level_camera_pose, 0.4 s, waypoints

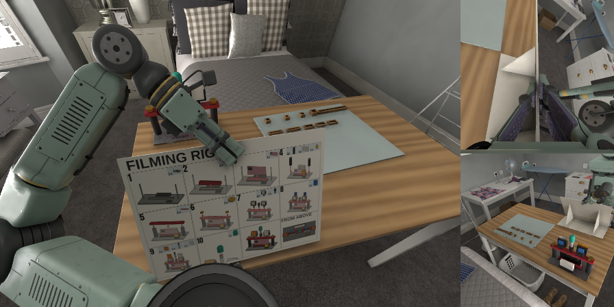R 2 274 271, 71 67 -23, 18 -49 -85, 2. Base. Head -12 46. Camera 534, 0 72 70, 100 0 0
R500568318571567477518451415002 B500500500 E500500

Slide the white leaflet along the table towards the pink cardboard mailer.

R483568329572566479521451416000
